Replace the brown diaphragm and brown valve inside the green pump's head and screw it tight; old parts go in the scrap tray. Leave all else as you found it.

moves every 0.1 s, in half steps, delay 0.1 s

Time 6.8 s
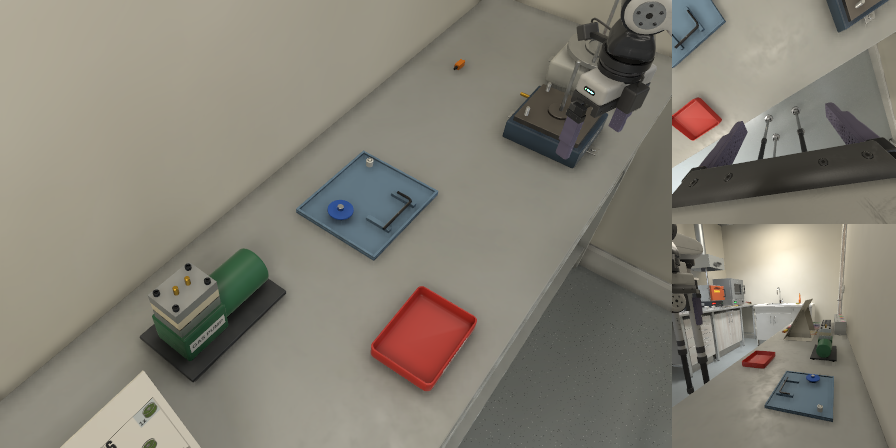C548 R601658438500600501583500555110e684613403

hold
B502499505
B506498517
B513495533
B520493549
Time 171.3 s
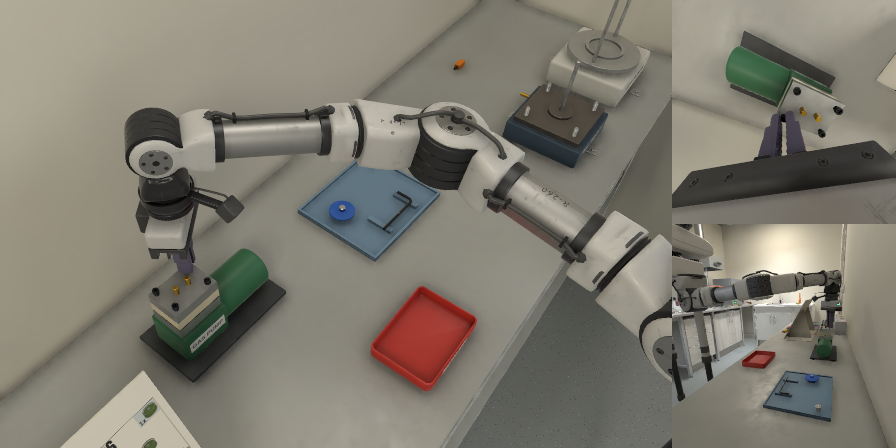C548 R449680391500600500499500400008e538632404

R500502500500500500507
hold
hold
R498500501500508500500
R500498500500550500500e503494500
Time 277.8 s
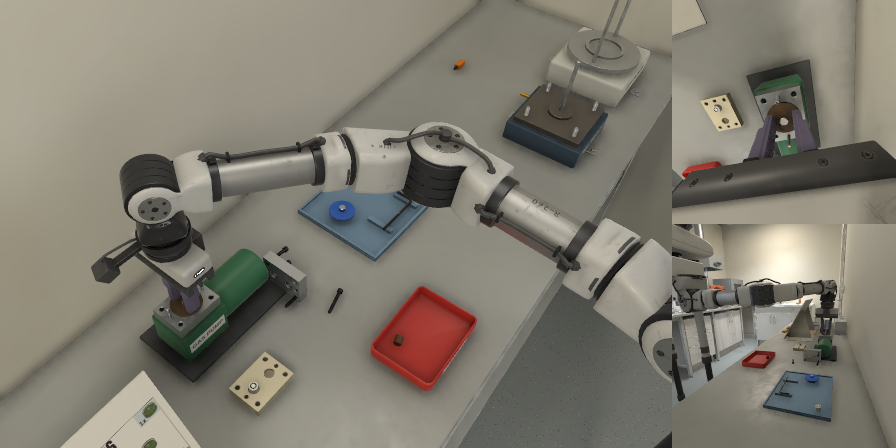C548 R448690382501600500422500562024e535639403

hold
hold
hold
hold
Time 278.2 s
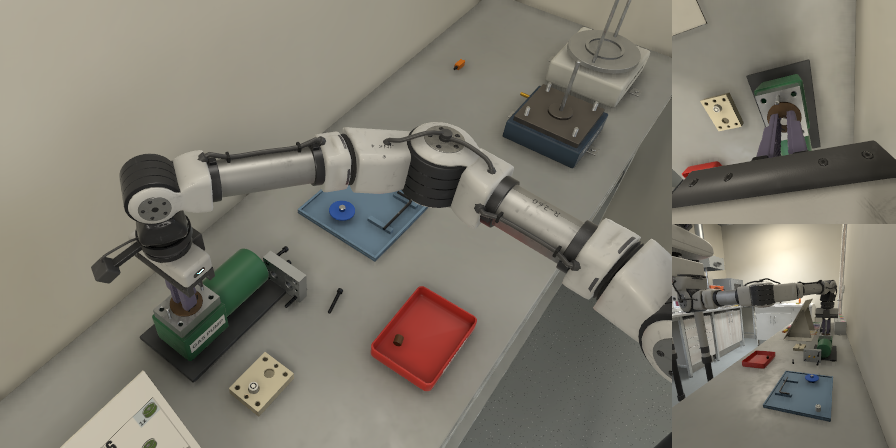C548 R448690382501600500422500562010e535639403

hold
R500496500
R500492500
R500486500
R500480500
R498474501
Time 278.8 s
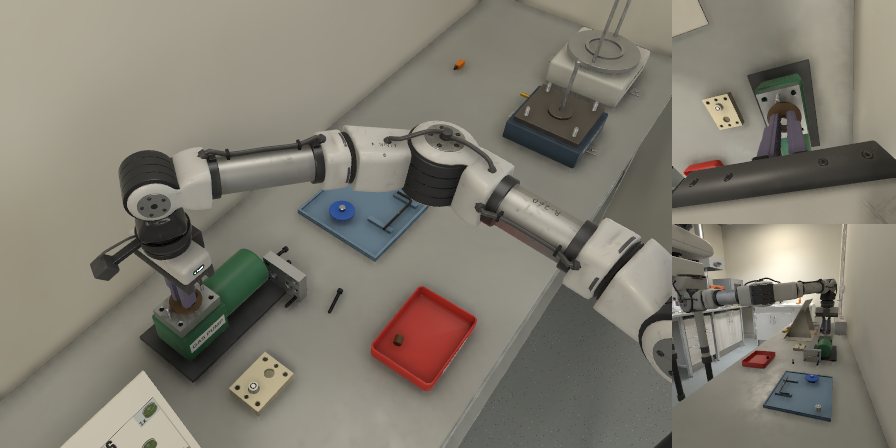C548 R448688382501600500422500562010e535638403

R500472500
R500468500
R506466501
R535470502
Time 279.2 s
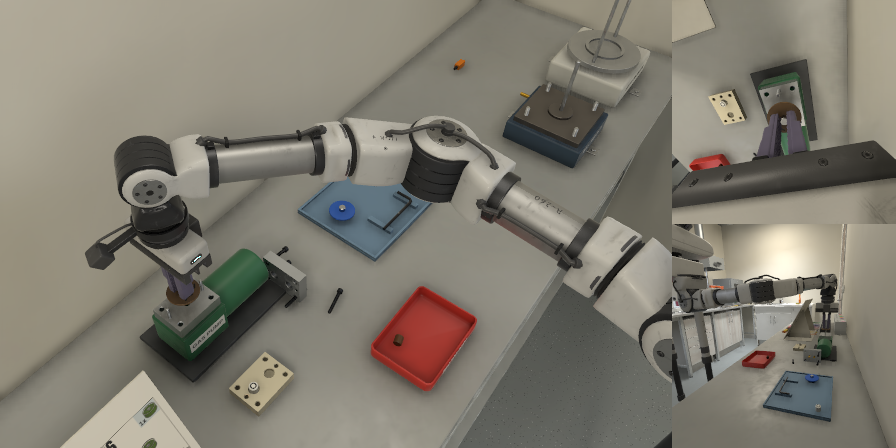C548 R448682382501600500422500562010e535636402

R571482505e555490556
R599492508e579494573
R613496510e590498574
R620500509e593506569
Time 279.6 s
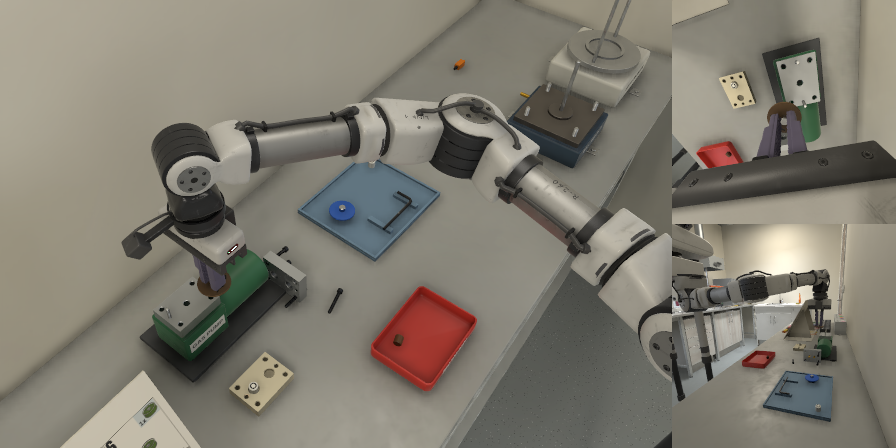C548 R462678383500600501422499562010e544633411

R622500508e596508562
R622500508e598510555
R622500508e600508548
R622500508e608490542
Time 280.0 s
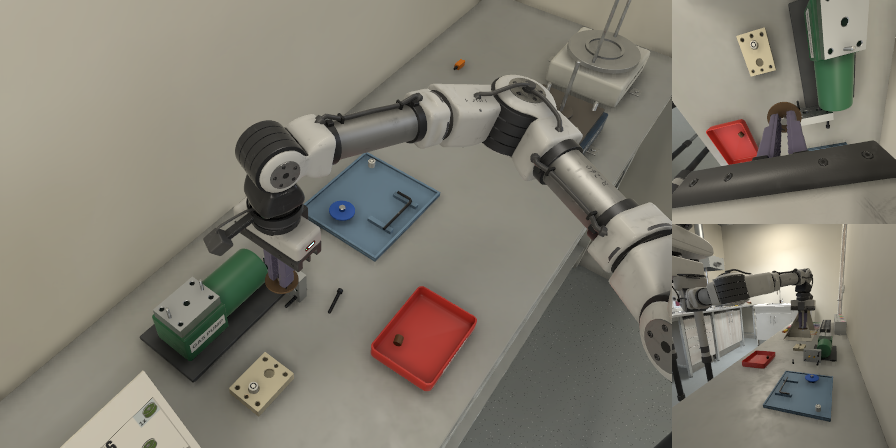C548 R487678385500600501422500562010e564635424

R623500509499500498500e614474534
R623498509e617476527
R622500508e614496521
R622504508e618510516
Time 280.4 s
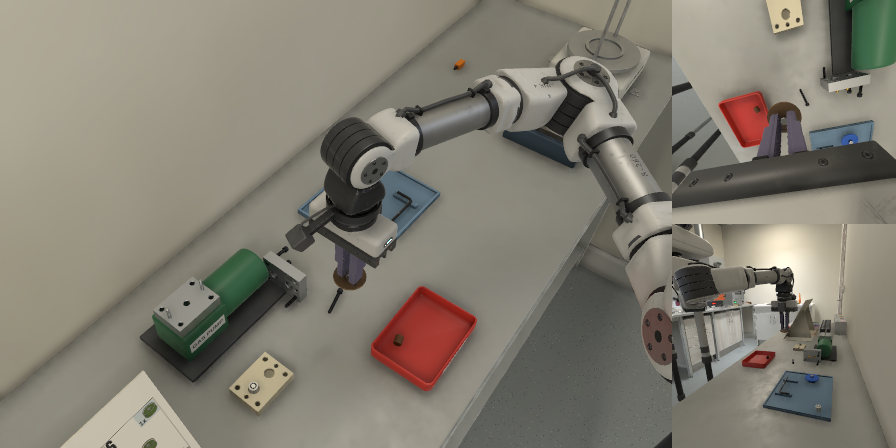C548 R511678387500600500422500562010e586632431

R619514507e617518509
R603540507e608530503
R582568503e588542498
R550586501e557548498
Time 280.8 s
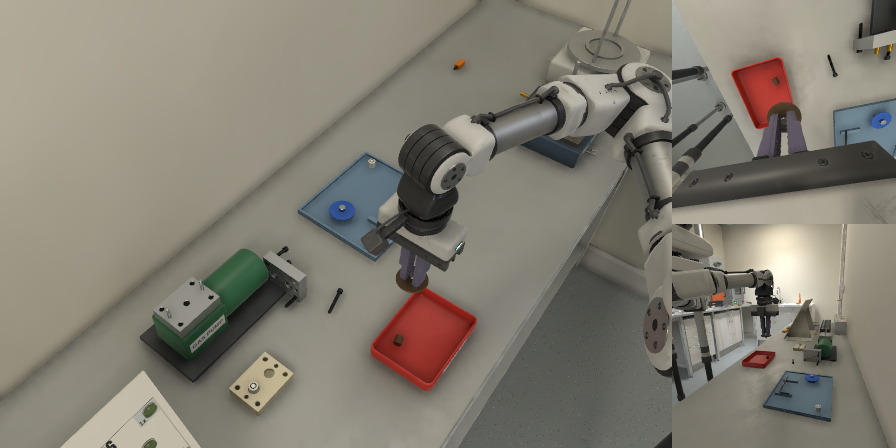C548 R533683388500600500422500562010e608635433

R523580500e527542499
R506550501
R500520500
hold
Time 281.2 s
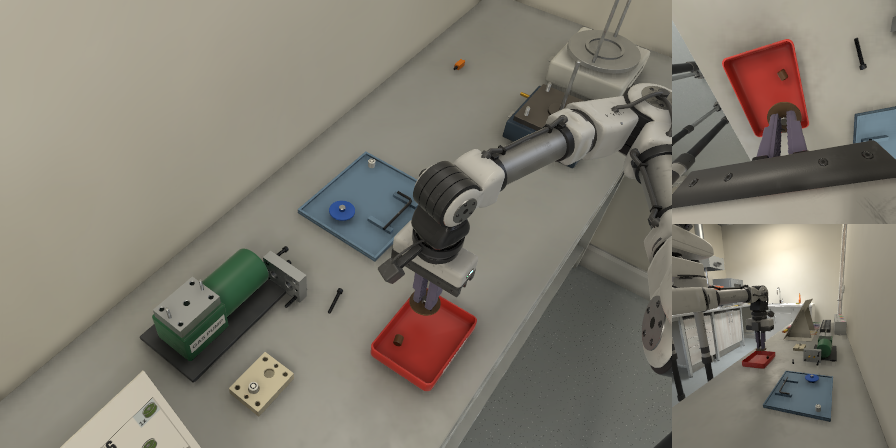C548 R537696388501600500422501562010e616643432

hold
hold
R500526500498500501500
R502552499
R502560499
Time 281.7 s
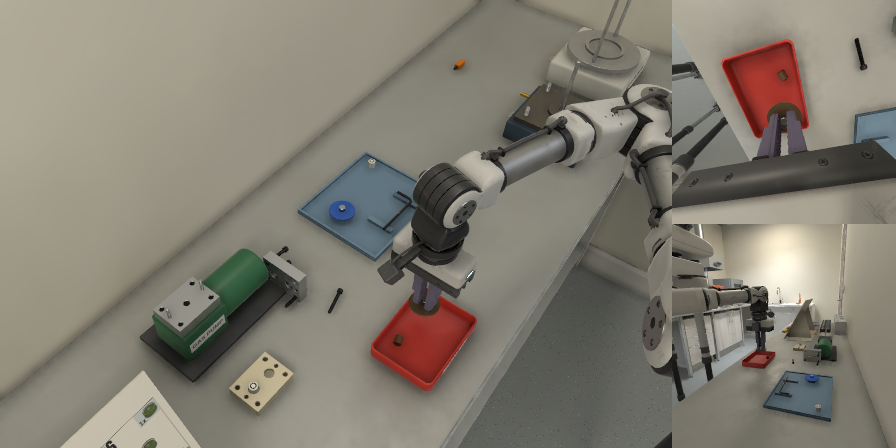C548 R537698388500600500422500562010e616644432

R500548500501500502500
R500528500
hold
hold
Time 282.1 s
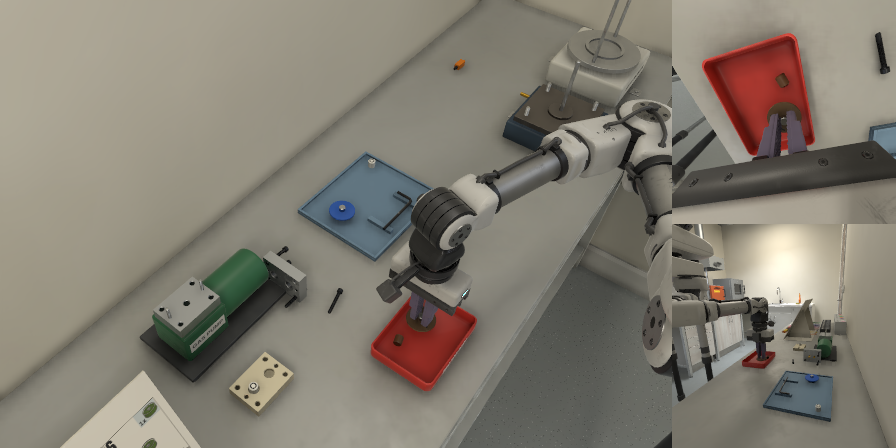C548 R537708388500600500422500562010e617650432

hold
R500500500500500500514
hold
hold
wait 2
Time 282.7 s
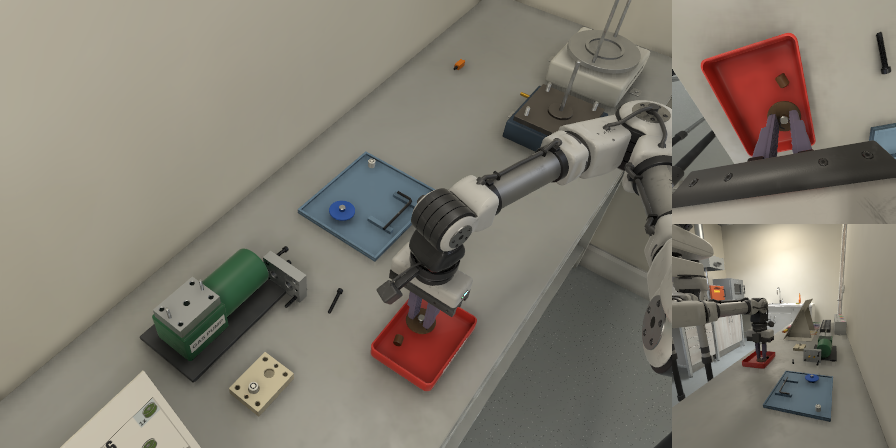C548 R537708388500600500422500562024e617650432

hold
R500498500
R500494500
R500484500
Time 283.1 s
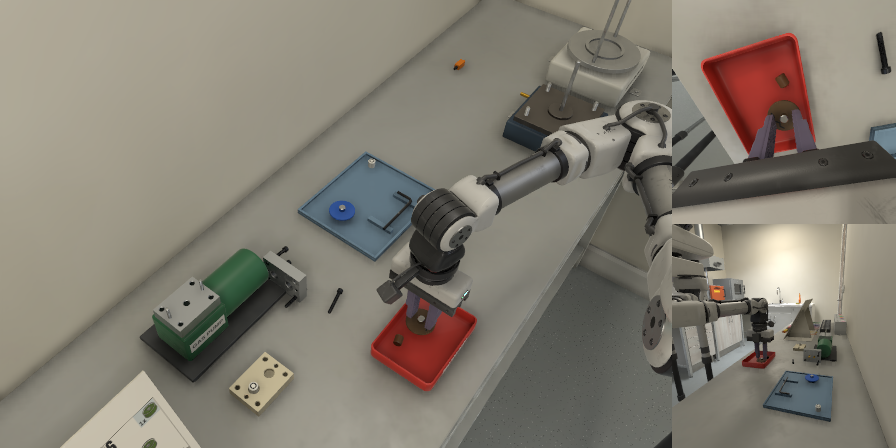C548 R537708388500600500422500562024e617650432

R500472500
R500458500e498474501
R500448500e496466501
R494444512
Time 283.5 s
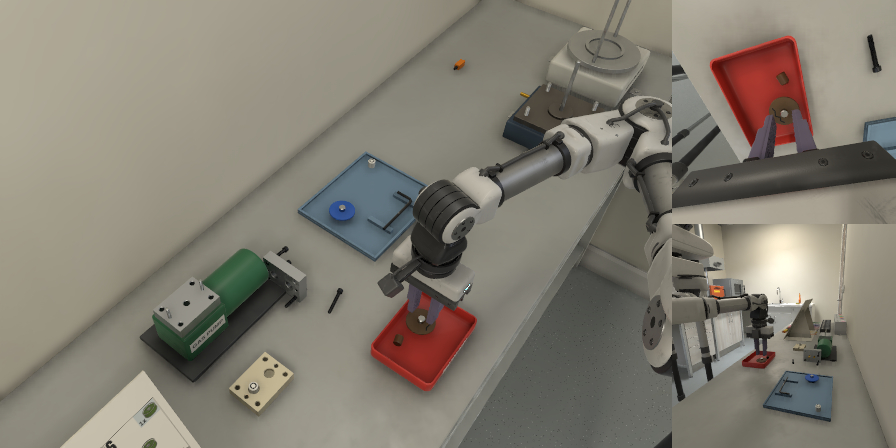C548 R537703388500600500422500562024e617647432

R485450530
R471462557
R457484578
R450496594e484498503
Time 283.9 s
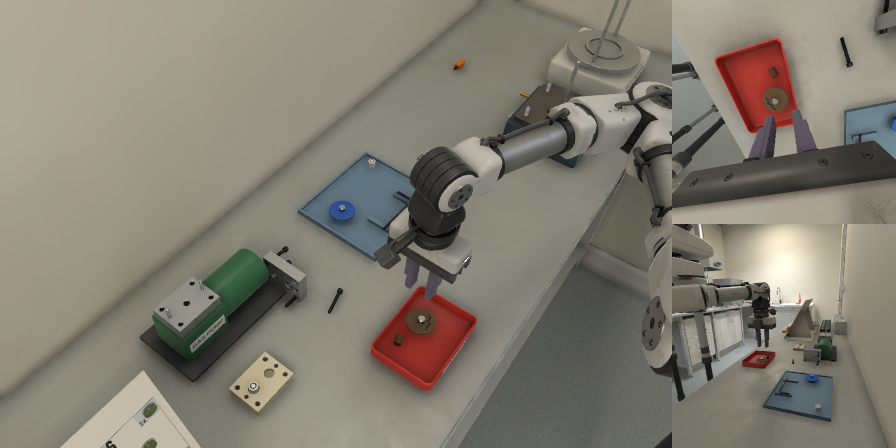C548 R535693394500600500422500562024e616642432

R448502598e478498502
R448502598e474494503
R448504598500500500500e467502503
R446500599e461496503
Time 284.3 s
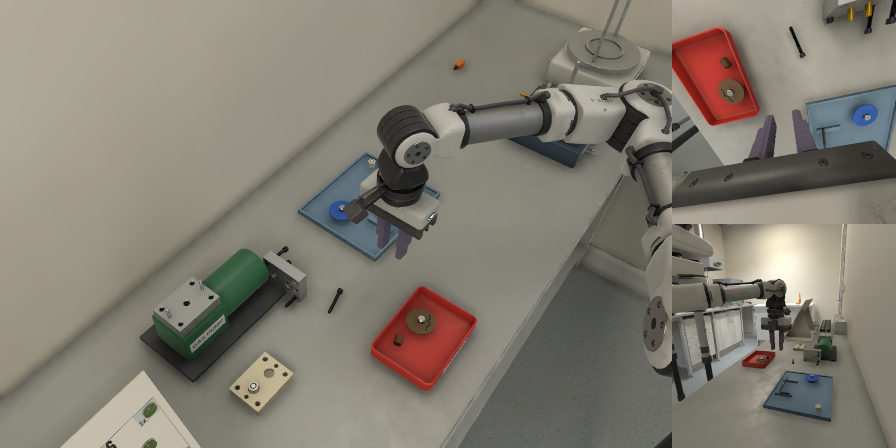C548 R524692413500600499422500562024e612642433

R446502599e453498502
R446504599e453500502
R446502599
R454512586
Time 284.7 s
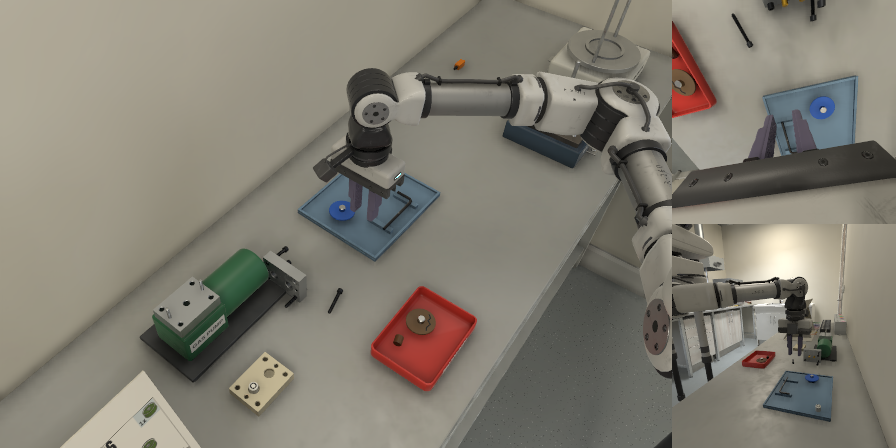C548 R514692433500600499422501562024e604642433

R466532563
R480536539
R491522518
hold
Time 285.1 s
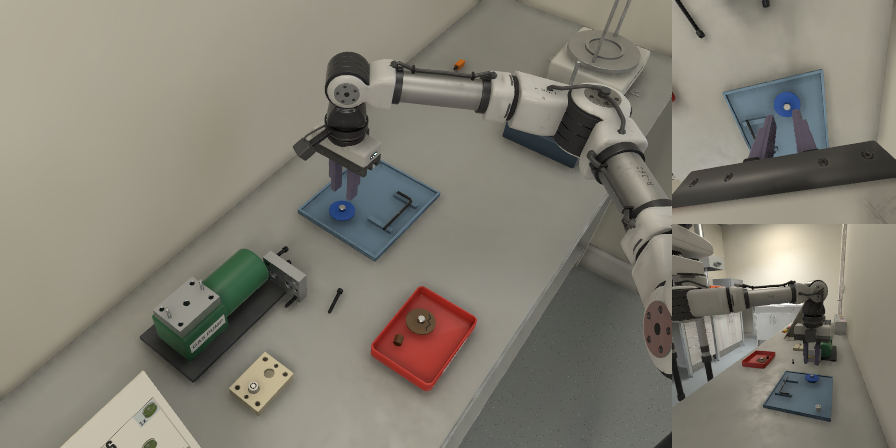C548 R506697447500600499422501562024e596644433

hold
hold
hold
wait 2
R500524500
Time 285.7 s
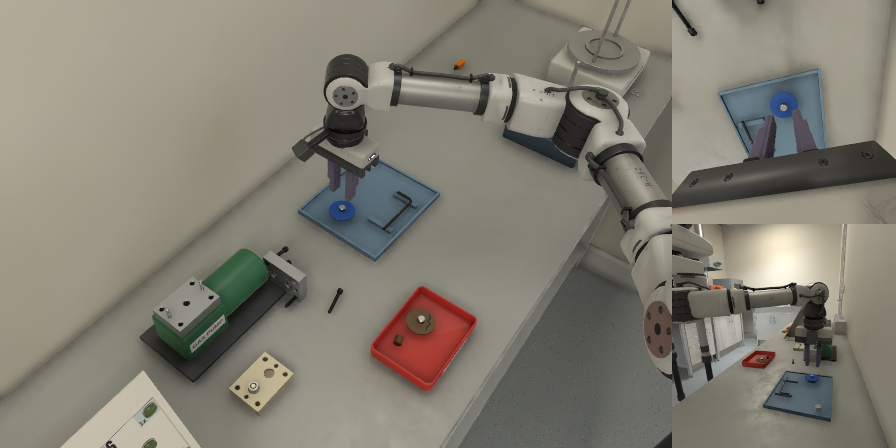C548 R506697447500600500422500562024e595644433

R500546497
R500554497
R500542500
R501526502
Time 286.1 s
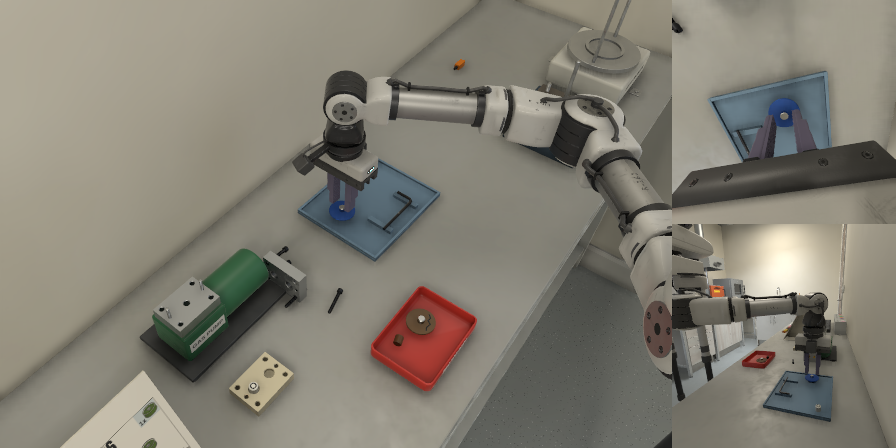C548 R506705447500600500422500562024e595648433

hold
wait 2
R500498500500500500476
hold
hold
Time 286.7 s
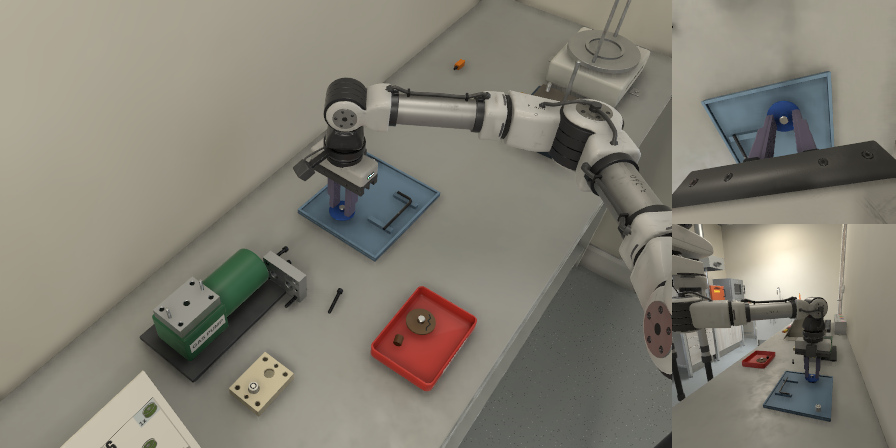C548 R506708447500600500422500562024e596650432

hold
hold
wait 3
R500496500
R500492500
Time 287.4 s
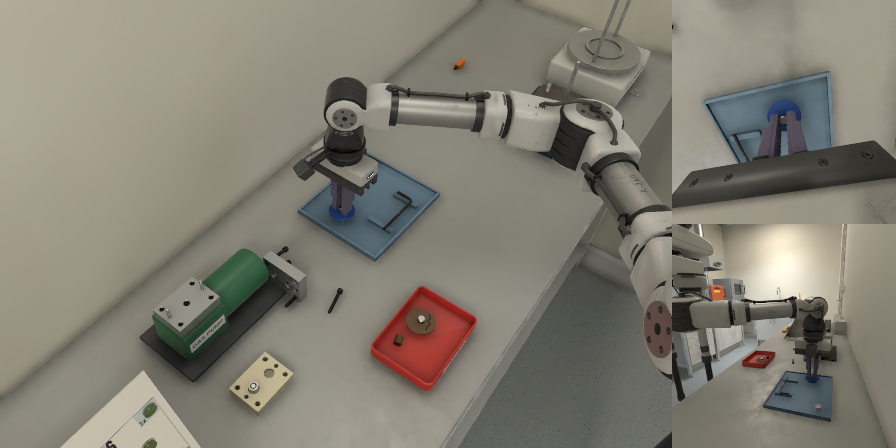C548 R506708447500600500422500562010e596650432

R500486500
R500482500
R500476500e501480502
R500472500
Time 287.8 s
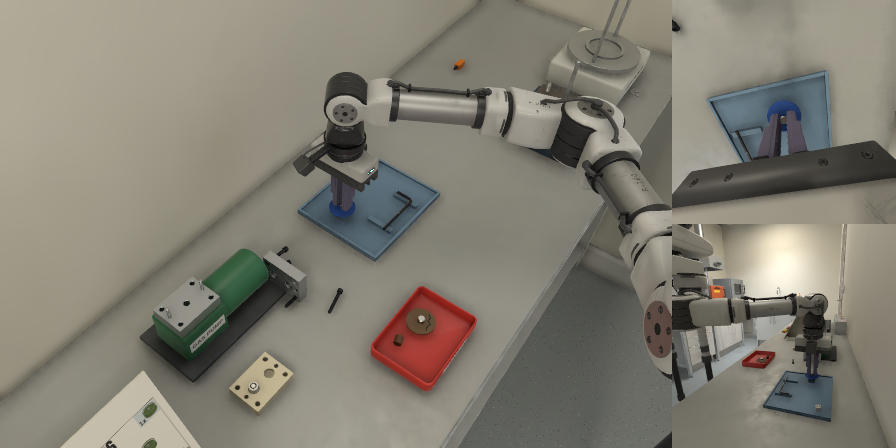C548 R506705447500600500422500562010e596649432

R500466500
R499460498
R498438501
R496420498
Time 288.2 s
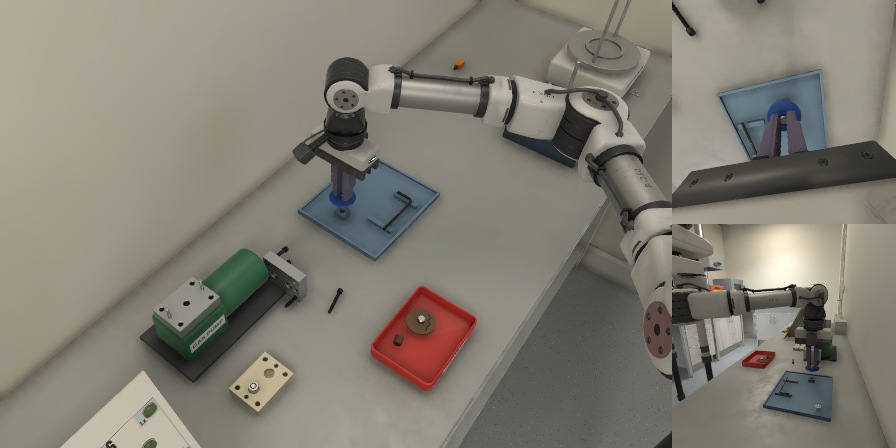C548 R506697447500600500422500562010e596645433

R482406481e478448498
R464408462e459446494
R443432438e446458490
R429464421e428478486
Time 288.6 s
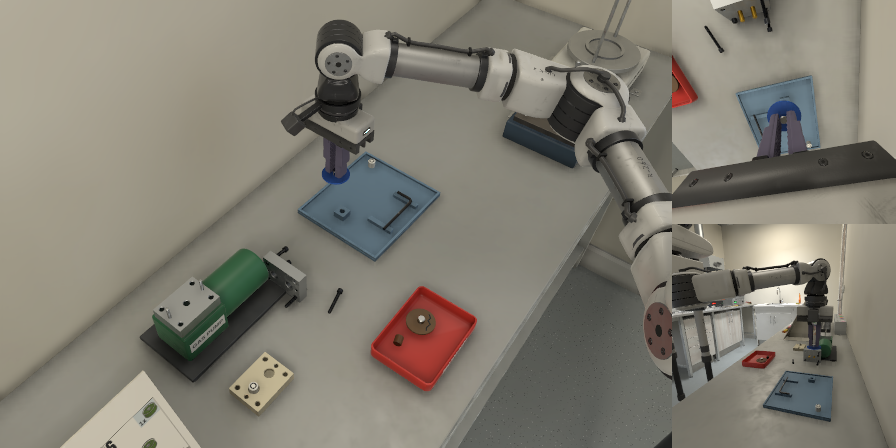C548 R502679442500600500422500562010e592636432

R421488412e422492483
R419496409500500500500e418494478
R419500409e418498474
R419500409e412496468
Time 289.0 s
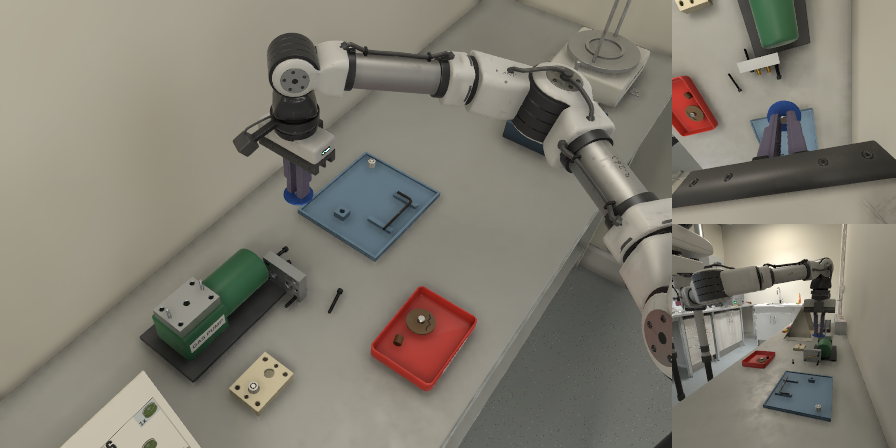C548 R486676424500600500422500562010e577633429

R419502411500500500500e413496462
R417500410e417494457
R419500409e414496451
R419500409e414496444
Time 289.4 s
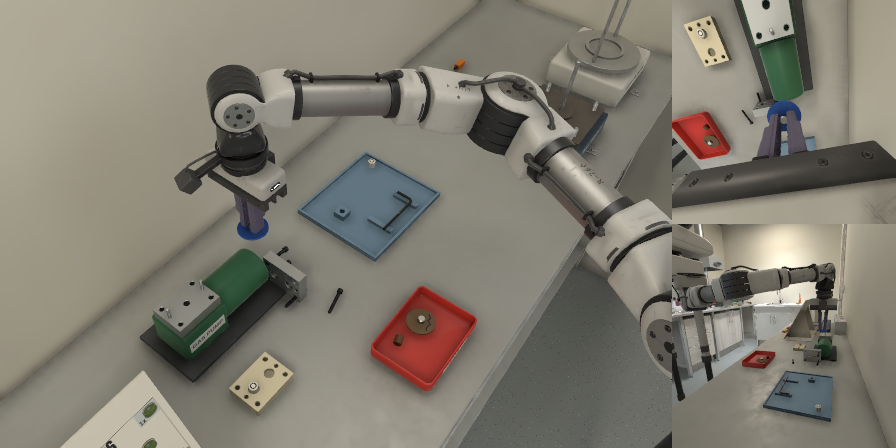C548 R469676406500600500422501562010e559632421

R420502410e417496438
R421502412
R434512425
R449520443
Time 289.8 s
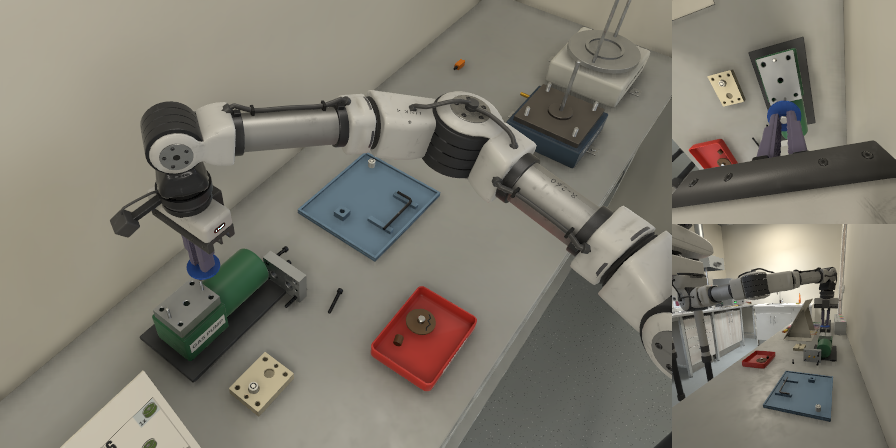C548 R453677388501600499422501562010e542631409

R472518468
hold
hold
hold
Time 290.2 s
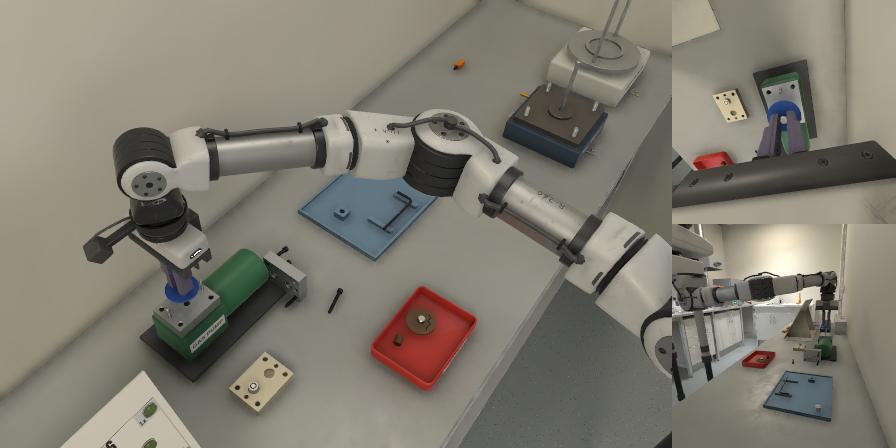C548 R448680382500600500422500562010e535633402

hold
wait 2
R498510501
R498522501503500500500
R498530501
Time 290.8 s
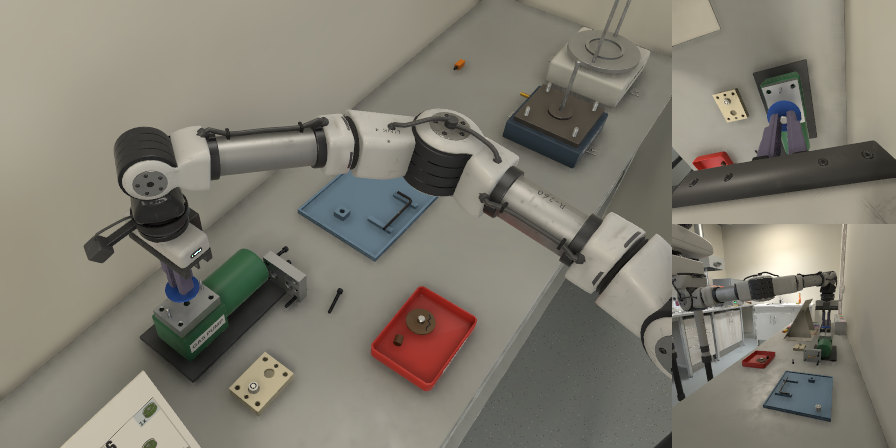C548 R448680382500600499422500562010e535633403

R500528500
R501522502
R500516500
R498510501e500500500
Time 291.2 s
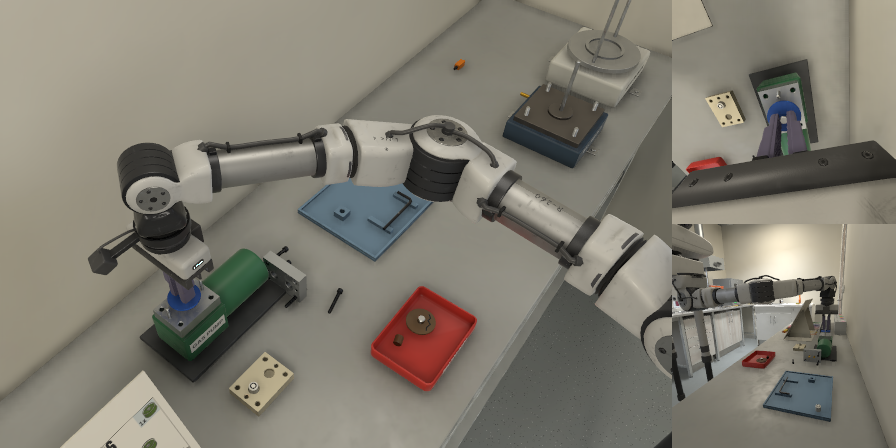C548 R448685382500600501422500562010e536636403

R500510500e500496500
R500510500
R500512500
R500512500
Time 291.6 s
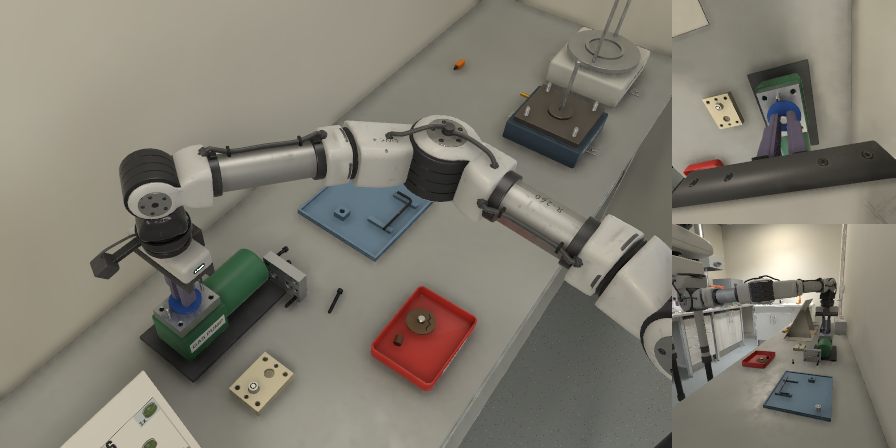C548 R448688382500600501422499562010e536636403

R500512500
R500510500
R500510500
hold
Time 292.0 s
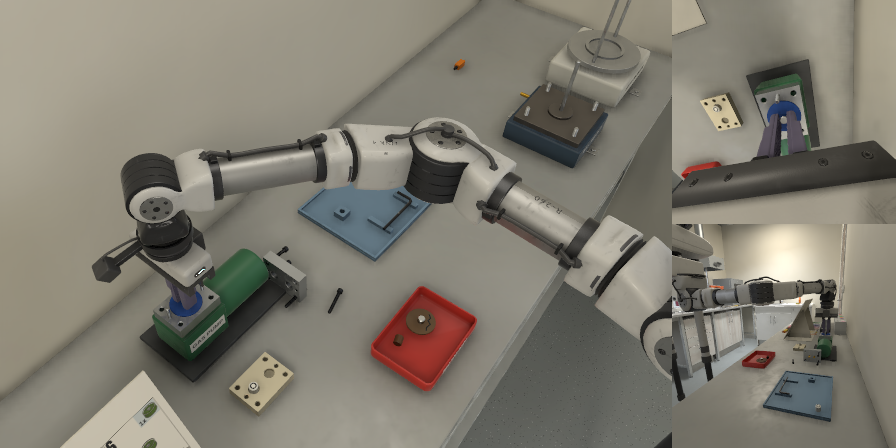C548 R448689382500600501422499562010e536637403

hold
R500508500500500500540
R500506500500500500540
R500504500500500500540
R500504500499500498540
R500502500499500498540
R500502500500500500540
R500500500500500500540
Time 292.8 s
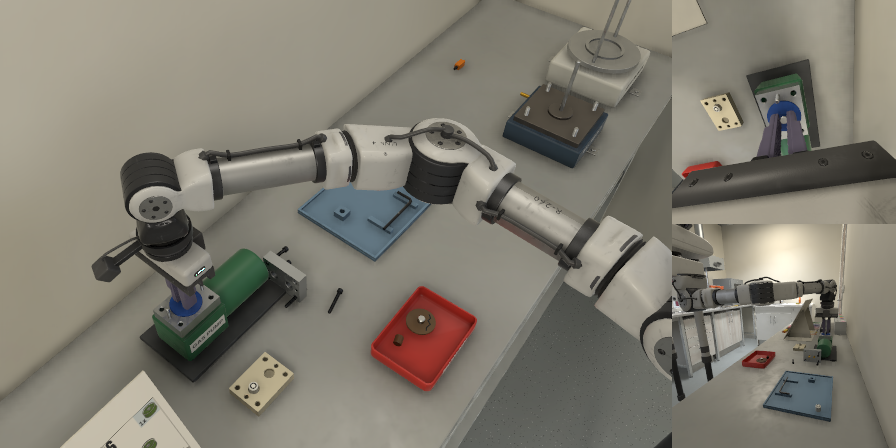C548 R448689382500600500422500562015e536637403

R500498500500500500540
R500494500500500500538
R500492500
R500484500
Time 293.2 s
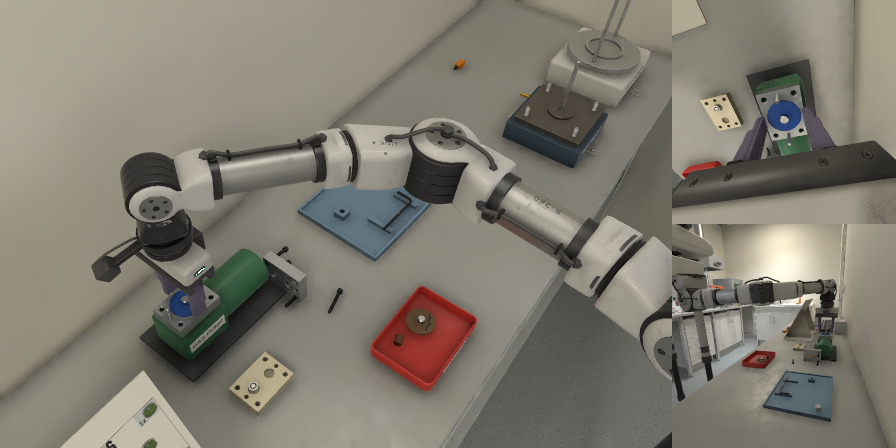C548 R448689382500600500422500562050e536637403

R500476500
R500468500
R503466497
R523470481
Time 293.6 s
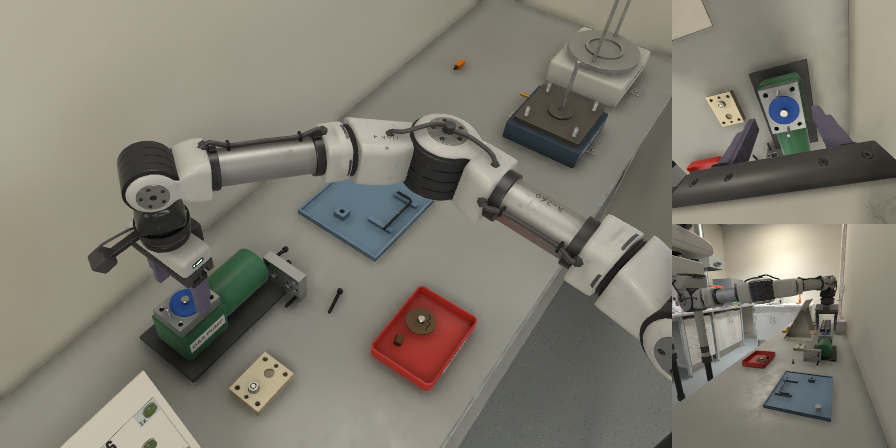C548 R448684382500600500422500562075e536635403

R550480463e529488530
R574490446e540488540
R588498437
R594514432
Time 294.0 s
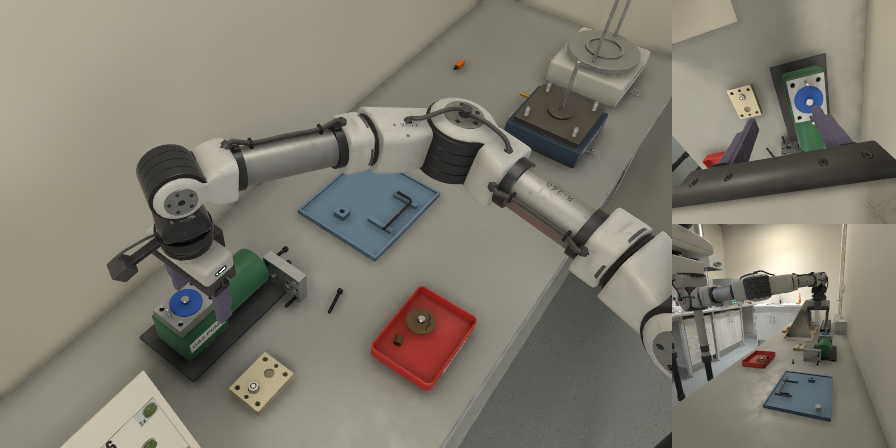C548 R459680374500600501422499562075e540633408

R587532436
R568564451e527528524
R545590467
R523596484
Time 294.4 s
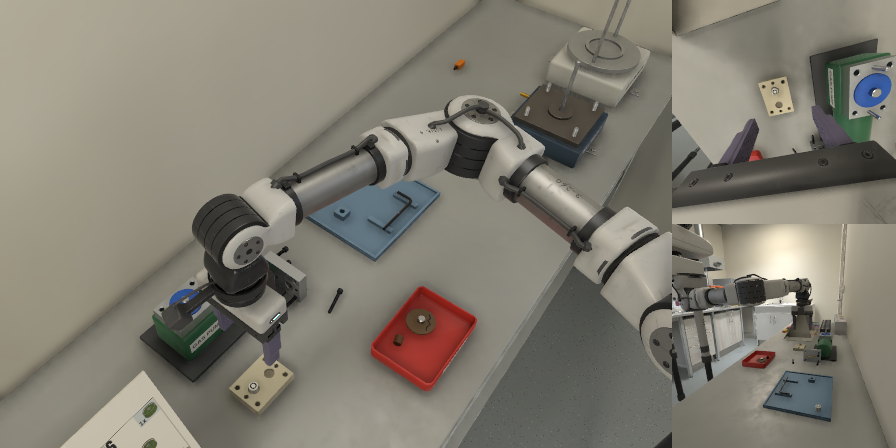C548 R474689363500600501422499562075e548636414

R508584494
R500552500
R500520500
hold
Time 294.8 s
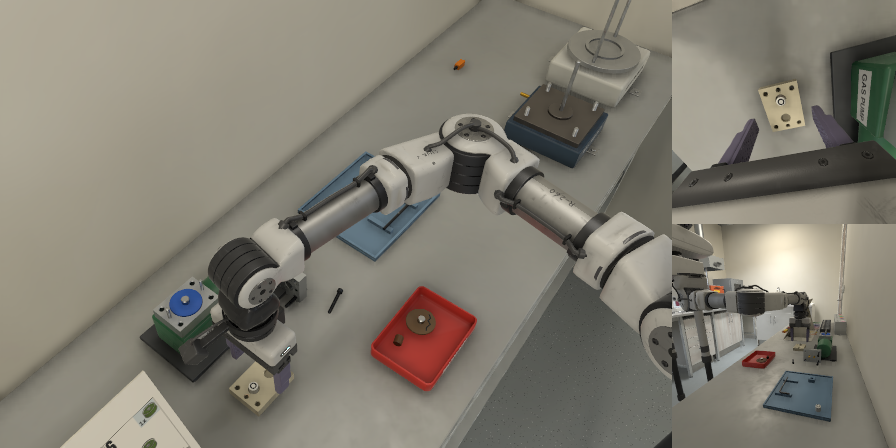C548 R476703362500600500422500562075e549645415

hold
hold
R500500500
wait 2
R500524500
R499546498e503518500
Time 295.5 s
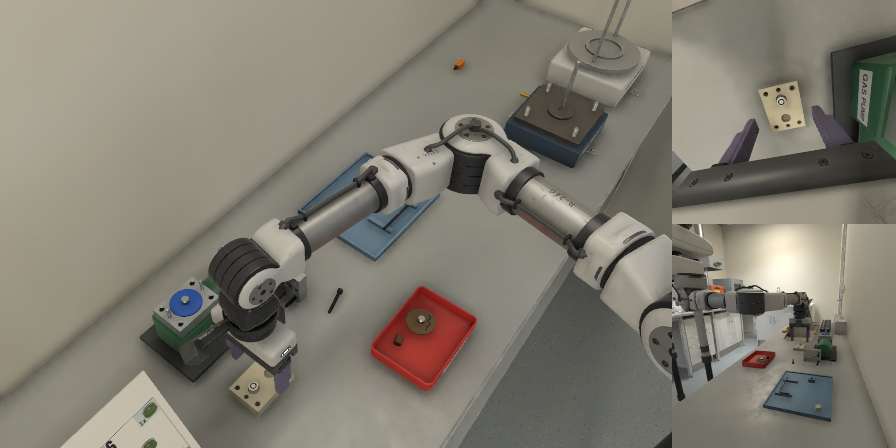C548 R476703362500600500422500562075e549645415

R499554498e502524499
R499542498e503518500
R500526500e499512498
R500508500
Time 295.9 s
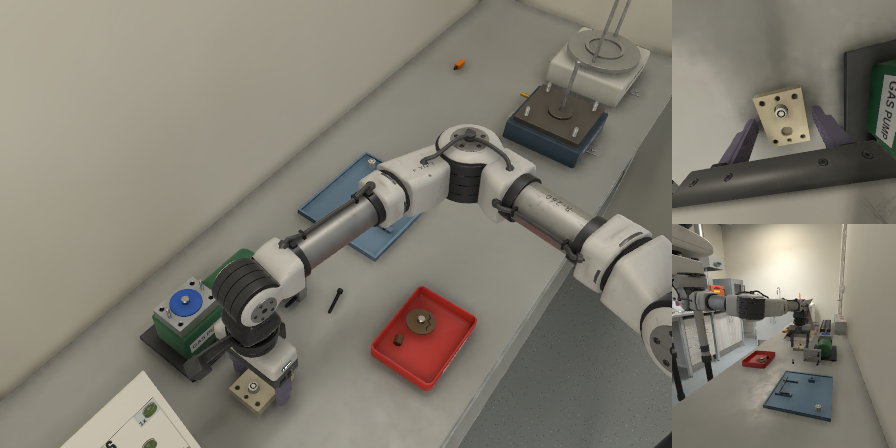C548 R476712361500600500422500562075e549649415

R500500500
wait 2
R500500500500498500460
R500500500500498500460
R500500500500500500460
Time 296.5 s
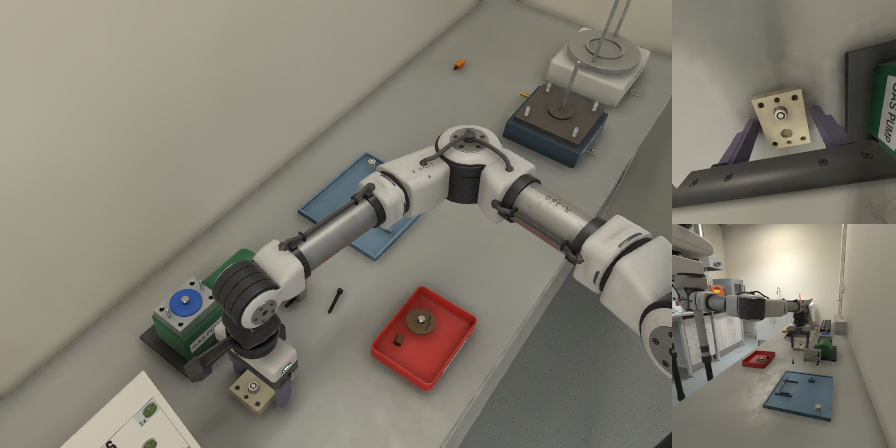C548 R476713361500600500422500562075e549650415

hold
hold
R500500500500500500460
R500500500500500500490
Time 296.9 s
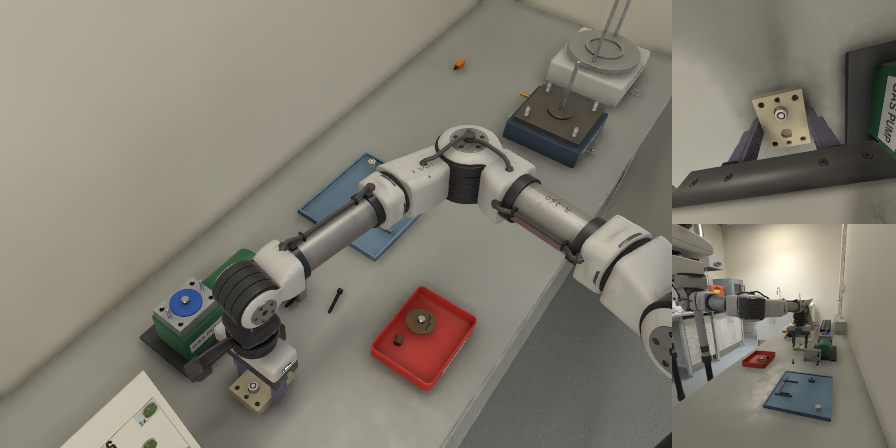C548 R476713361500600500422500562058e549650415

R500500500500500500490
R500500500500500500490
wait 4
R500496500
R500486500
R500458500
R500426500
R500400500e500448503
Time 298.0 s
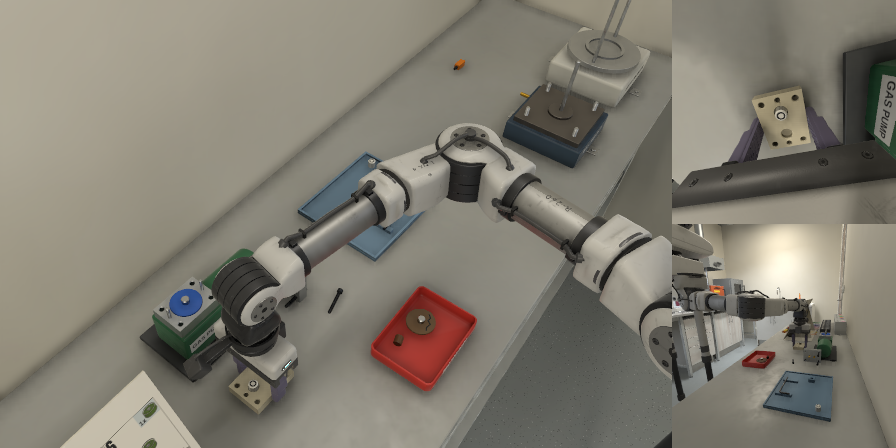C548 R476710361500600500422500562058e549648415

R498390501e500440500
R486388508e496438495
R472396520
R446420538
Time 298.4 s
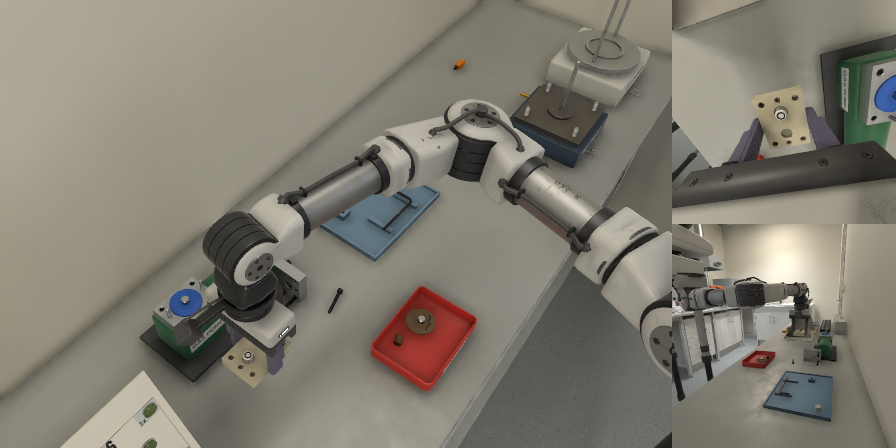C548 R475688362500600500421500562058e548637415

R426448554
R412478566e462486466
R410494567e459492461
R418502561e460496460
